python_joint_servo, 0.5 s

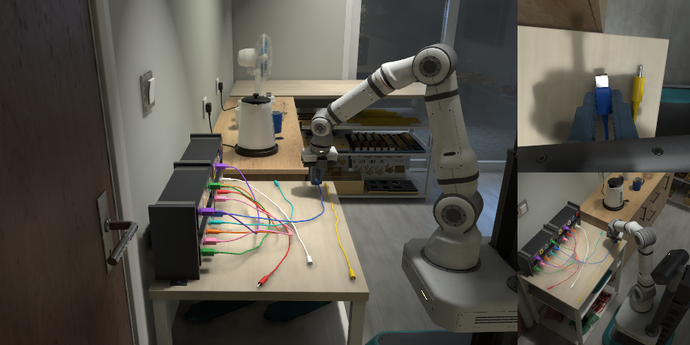R joints 35 11 118 -17 43 59, 414 -298 34, 3 -25 -97, -99 -13 1, 15. Torso joints 275. Base. Camera 637 1154 624, -2 -93 -36, -100 2 -1
arm.servo_j([0.606, 0.186, 2.058, -0.288, 0.747, 1.034])
arm.gripper.move(0.015)
torso.move(0.275)
base.move(0.000, 0.000, 0.000)

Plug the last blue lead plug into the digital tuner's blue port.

arm.servo_j([0.564, 0.149, 1.864, -0.170, 0.913, 0.615])
arm.gripper.move(0.000)
